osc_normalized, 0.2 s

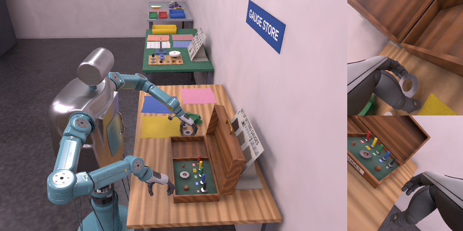R 411 -316 169, 0 1 -100, 97 24 0, 61, tips 15 9 125, 24 85 126, 7 85 126. L 502 364 17, 0 0 -100, -99 12 0, 66, tips 15 -6 124, 23 -88 125, 6 -86 125. Base. Camera 552 -1202 1143, -8 84 -53, 100 10 0

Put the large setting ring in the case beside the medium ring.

[0.000, 0.000, 0.000, 0.000, 0.000, 0.000, -0.26, 0.000, 0.000, 0.000, 0.000, 0.000, 0.000, 0.000, 0.000, 0.000, 0.000, 0.000, 0.000, 0.000, 0.000, 0.000, -0.23, 0.000, -0.019, 0.000, 0.000, 0.022, 0.000, 0.000, 0.021, 0.000, 0.000, 0.000, 0.000]
